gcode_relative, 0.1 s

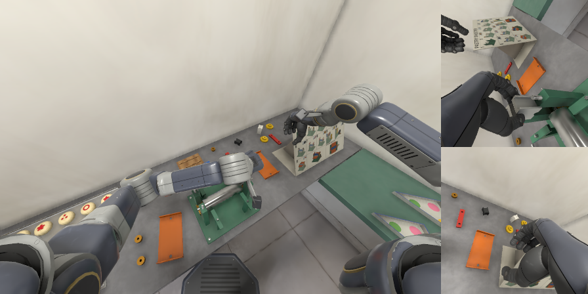R 513 -268 1141, 0 0 -100, 98 17 0, 41, tips 15 19 124, 21 74 125, 4 75 125, -12 75 122, -27 77 109. L 431 -99 1034, 37 20 -91, -48 88 0, 22, tips 15 -29 124, 24 -67 125, 7 -66 125, -10 -43 56, -22 -41 51. Base. Head 0 48. Camera 113 -2 1530, 67 0 -75, 0 -100 0

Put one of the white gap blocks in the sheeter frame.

T1 G91 G1 X0.0 Y0.0 Z0.0 A0.0 B0.0 C0.0 S40.8
T2 G91 G1 X0.3 Y-0.9 Z-6.9 A0.0 B0.0 C0.0 S7.3
